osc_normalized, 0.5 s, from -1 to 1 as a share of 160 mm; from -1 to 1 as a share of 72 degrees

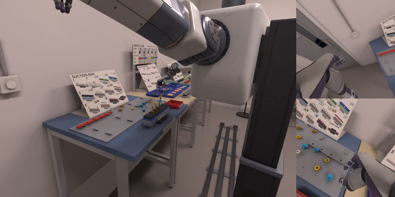R 637 -440 950, -7 24 -97, 96 27 0, 15, tips 15 26 125, 15 68 126, 6 43 74, -10 40 66, -21 39 59. L 353 353 1378, 0 0 -100, -88 -48 0, 96, tips 15 12 123, 21 -106 124, 4 -106 125, -13 -107 122, -28 -104 102. Base. Camera -115 624 1257, 62 -74 -28, -77 -64 1

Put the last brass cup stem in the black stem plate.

[0.071, -0.106, -0.058, 0.003, 0.002, -0.048, 0.69, 0.000, 0.000, 0.000, 0.000, 0.000, 0.000, 0.000, 0.000, 0.000, 0.000, 0.000, 0.000, 0.000, 0.000, 0.000, 0.000, 0.000, 0.000, 0.000, 0.000, 0.000, -1.00, 0.000, 0.000, 0.000, 0.000, 0.000, 0.000, 0.000, 0.000, 0.000, 0.000, 0.000, 0.000, 0.000, 0.000, 0.000, 0.000, 0.000, 0.000]
